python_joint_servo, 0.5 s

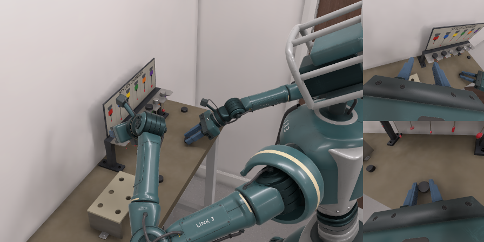R joints 58 46 -79 102 -131 31 21, 549 -88 23, 57 56 -60, 70 -71 0, 29. L joints 61 62 -43 120 -123 69 36, 540 246 260, 79 -22 -57, -27 -96 0, 48. Torso joints 392. Base. Camera -194 880 982, 51 -63 -59, -78 -63 1
right.servo_j([1.014, 0.799, -1.387, 1.773, -2.288, 0.535, 0.367])
right.gripper.move(0.029)
left.servo_j([1.067, 1.087, -0.749, 2.101, -2.141, 1.201, 0.622])
left.gripper.move(0.048)
torso.move(0.392)
base.move(0.000, 0.000, 0.000)

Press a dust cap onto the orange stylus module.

right.servo_j([1.175, 0.759, -1.301, 1.763, -2.204, 0.744, 0.445])
right.gripper.move(0.000)
left.servo_j([1.065, 1.088, -0.749, 2.102, -2.142, 1.198, 0.623])
torso.move(0.393)
